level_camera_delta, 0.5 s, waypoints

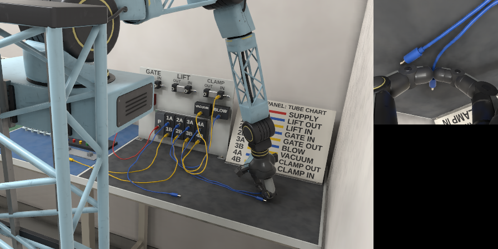R 324 670 1148, 23 96 18, -34 -10 94, 0, tips 0 -16 158, 30 124 157, 0 6 160, -30 124 157. Camera 1528, 2 34 94, 100 -6 0

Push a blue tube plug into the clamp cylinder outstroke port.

R500456499500500500500t500508496i500485511m500489493r500485511
